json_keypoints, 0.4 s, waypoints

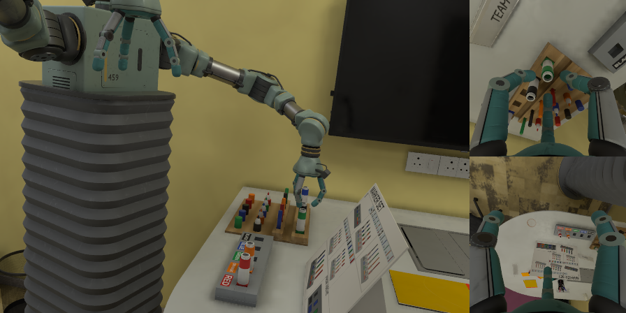R 377 -241 517, 0 0 -100, 0 100 0, 142, tips 0 -82 147, 71 41 147, -71 41 147. L 518 386 132, 0 0 -100, -7 -100 0, 46, tips 0 31 147, 27 -15 147, -27 -15 146. Base. Camera 957 -818 534, -50 84 -21, 85 52 9
{"right": {"points": [377.3, -241.1, 636.8, 377.0, -322.3, 516.9, 377.1, -160.2, 516.7], "thumb": [0.0, -81.8, 146.7], "index": [70.7, 40.8, 146.7], "middle": [-70.7, 40.8, 146.7]}, "left": {"points": [518.3, 386.1, 252.4, 516.0, 353.0, 132.5, 520.7, 418.5, 132.3], "thumb": [0.0, 31.0, 146.6], "index": [26.9, -15.3, 146.7], "middle": [-26.6, -15.0, 146.4]}, "base": [0.0, 0.0, 0.000]}

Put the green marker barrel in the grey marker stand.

{"right": {"points": [377.5, -242.0, 636.6, 377.2, -323.0, 516.6, 377.2, -160.9, 516.7]}, "left": {"points": [518.8, 387.8, 248.8, 516.8, 354.7, 128.8, 521.3, 420.8, 128.8], "thumb": [0.0, 31.1, 146.6], "index": [27.0, -15.3, 146.7], "middle": [-26.4, -15.1, 146.5]}, "base": [-0.2, 0.1, 0.000]}
